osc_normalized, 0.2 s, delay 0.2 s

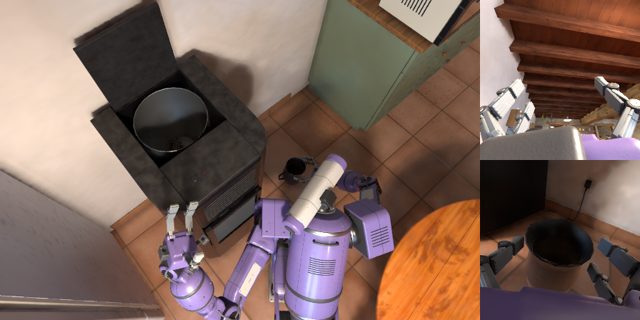R 685 8 185, 35 87 -34, 93 -37 0, 128. L 16 412 1304, 27 -33 90, -90 -43 11, 128. Camera -160 255 2143, 41 6 -91, 9 -100 -2

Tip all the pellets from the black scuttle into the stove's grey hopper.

[0.034, 0.074, -0.034, 0.000, 0.000, 0.000, -1.00, 0.000, 0.000, 0.000, 0.000, 0.000, 0.000, -1.00]
